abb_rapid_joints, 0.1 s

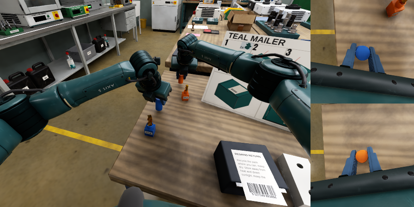R joints 89 20 -89 46 -109 69 43, 718 -230 50, 44 -12 -89, -23 -97 1, 24. L joints 79 7 -76 82 -117 78 35, 537 -88 56, 35 -28 -89, -61 -79 1, 28. Torso joints 269. Base. Camera 113 -12 406, 75 -11 -65, -14 -99 0
T_ROB_R: MoveAbsJ [88.9,20.2,-89.4,45.9,-109.5,69.3,42.5], vmax, fine, tool0;
T_ROB_R: g_MoveTo 23.8;
T_ROB_L: MoveAbsJ [79.3,6.9,-76.4,81.8,-117.5,78.0,35.2], vmax, fine, tool0;
T_ROB_L: g_MoveTo 27.7;
Set_torso [269.3];
Set_base [0.0,0.0,0.0];

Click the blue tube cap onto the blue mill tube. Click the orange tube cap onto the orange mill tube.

T_ROB_R: MoveAbsJ [92.5,21.6,-88.4,48.5,-108.2,73.2,41.5], vmax, fine, tool0;
T_ROB_R: g_MoveTo 1.0;
T_ROB_L: MoveAbsJ [82.8,6.9,-74.1,82.7,-114.6,81.6,35.5], vmax, fine, tool0;
T_ROB_L: g_MoveTo 0.4;
Set_base [0.1,0.1,0.0];
